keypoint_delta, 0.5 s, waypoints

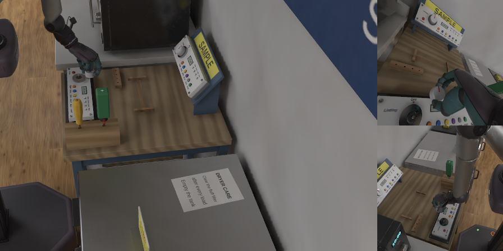R -335 1101 1593, 1 100 0, 98 -1 -21, 29, tips 17 24 124, 25 69 125, 6 68 125, -10 43 56, -22 42 51. Base. Camera 1209, 3 65 76, 100 -5 0

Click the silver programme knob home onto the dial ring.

R445522539514499502481500495t504538484i497480493m500480492r500499500l500500500 B500500500
